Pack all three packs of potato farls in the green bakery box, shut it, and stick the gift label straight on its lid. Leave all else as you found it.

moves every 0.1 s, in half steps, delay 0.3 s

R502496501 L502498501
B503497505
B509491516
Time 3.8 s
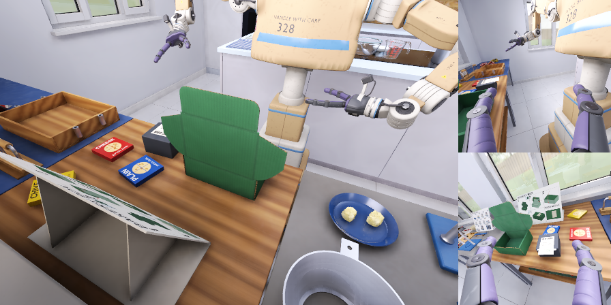C538 R445555476500529404409540512126t500426646i500574647e451483555 L578574424425507566566504575126t500575646i500426647e671532414

R500500500 L500498500 B518482531
B527474547
R494502500 B535468559
B541463568
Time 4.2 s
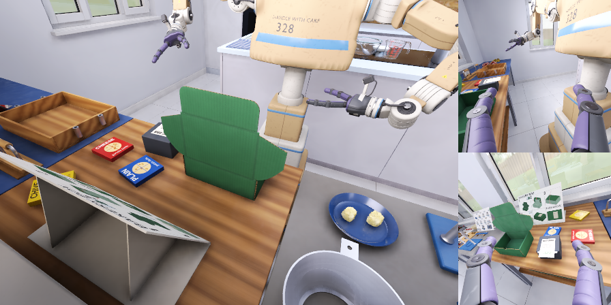C538 R444555471503529404409540509126t500426646i500574647e448482551 L578574423423507563564504577126t500575646i500426647e671532415

B542461571
B543461572
B540463567
B536467560
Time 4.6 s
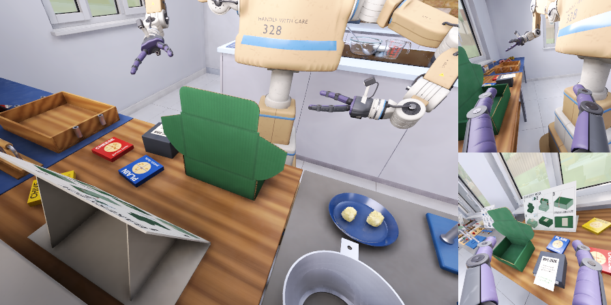C538 R434555438520529406409540493126t500426646i500574647e427483522 L574574415413507549549504587126t500575646i500426647e668532422

B528474548
B519482532
B510490516
hold
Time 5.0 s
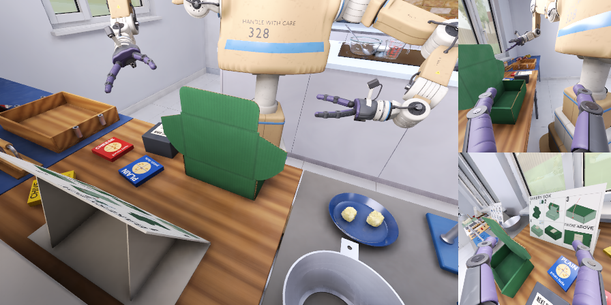C538 R430556402537529412411540476126t500426646i500574647e407482481 L573574405405507532532504595126t500575646i500426647e664532431

hold
hold
hold
hold
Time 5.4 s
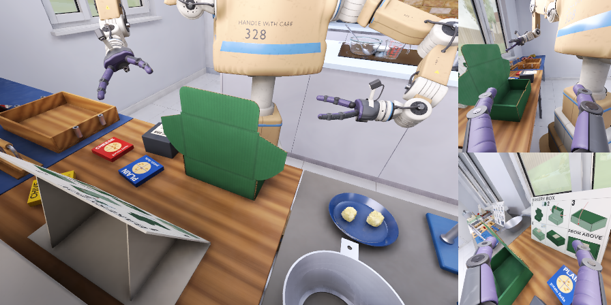C538 R431555395540529413412540472126t500426646i500574647e403482468 L573574404404507528528504596126t500575646i500426647e662532434

hold
hold
R498504495506508483500 L522504504502488494500t500497500i500504500
R490512486513518462500 L544510503505478487500t500488500i500512500
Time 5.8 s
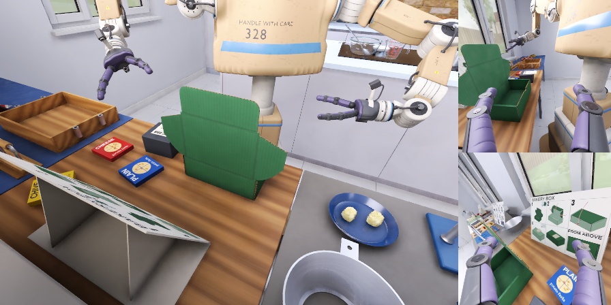C538 R430555394540529413412540473126t500426646i500574647e403483468 L573574403404507528528504596126t500575646i500426647e662532433

R485518478520526443500 L556512503508472484500t500488500i500512500
R480520472524532432500 L559514502508470484500t500489500i500511500
R476522466525538424500 L560514504508468484500t500493500i500511500
R473520467523540421500 L558514503506468483500t500494500i500511500
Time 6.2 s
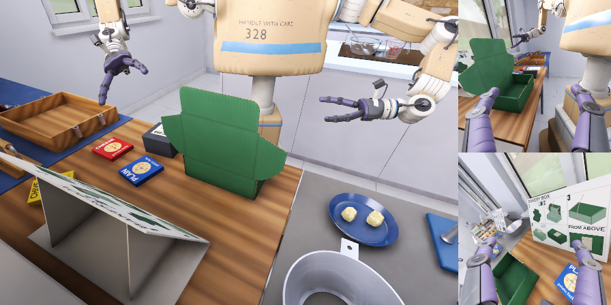C538 R429557392538528412419557483126t500426646i500574647e402485469 L578576403402512518518500598117t500567646i500434647e666531438

R470518466520542414500 L559514502507468481500t500495500i500511500
R468518463517544409500 L559514502509470482500t500494500i500511500
R468516465514542412500 L556514503508470484500t500493500i500511500
R467512467510542412500 L557514501506468483500t500492500i500511500
